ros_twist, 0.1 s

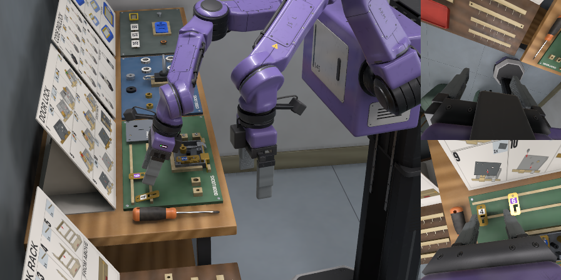R 595 31 60, 35 -7 -94, -17 -99 1, 55. L 447 381 243, 0 0 -100, 0 -100 0, 94. Base. Camera 818 1435 993, -22 -83 -51, -96 27 -1

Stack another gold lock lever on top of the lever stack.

right_twist: {linear: {x: 0.020, y: 0.027, z: -0.055}, angular: {x: 0.00, y: 0.06, z: -0.04}}
right_gripper: {position: 0.055}
left_twist: {linear: {x: 0.000, y: 0.000, z: 0.000}, angular: {x: 0.00, y: 0.00, z: 0.00}}
left_gripper: {position: 0.094}
cmd_vel: {linear: {x: 0.000, y: 0.000}, angular: {z: 0.00}}
